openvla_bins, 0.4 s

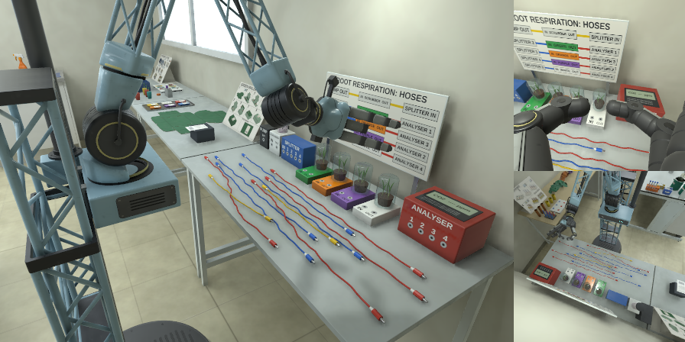R 267 -129 907, 73 5 68, 63 34 -70, 21, tips 0 -25 158, 30 125 157, 0 20 160, -30 125 157. Base. Camera 659, 0 -90 -43

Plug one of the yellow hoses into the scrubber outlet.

128 128 128 129 128 129 37 128 129 128 128 128 128 128 130 128 128 128 128 128 128 128
